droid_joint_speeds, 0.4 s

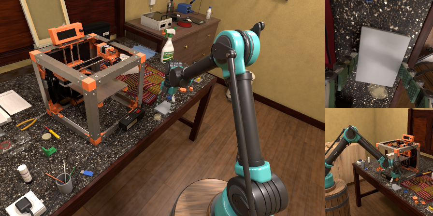R joints -12 43 134 4 92 57, 868 113 19, -6 6 -100, -71 -71 0, 80. Camera -50 359 778, 75 -19 -63, -15 -98 12

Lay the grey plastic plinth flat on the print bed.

[0.00, -0.03, -0.03, 0.00, 0.00, 0.00, 0.41]
